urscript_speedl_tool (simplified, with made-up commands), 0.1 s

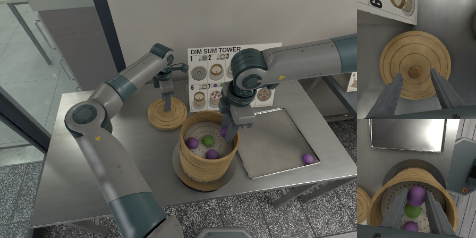R 151 557 338, 0 100 -1, 14 -1 -99, 37. L -63 706 584, 0 100 0, 27 0 -96, 58. Base. Camera 802, -1 82 57, 100 1 0

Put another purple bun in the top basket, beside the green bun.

right: speedl(in_tool([-0.004, -0.001, 0.068, 0.00, 0.00, 0.00]), a=5)
right: rq_move(183)
left: speedl(in_tool([0.000, 0.000, 0.000, 0.00, 0.00, 0.00]), a=5)
left: rq_move(139)
set_base([0.000, 0.000, 0.00])
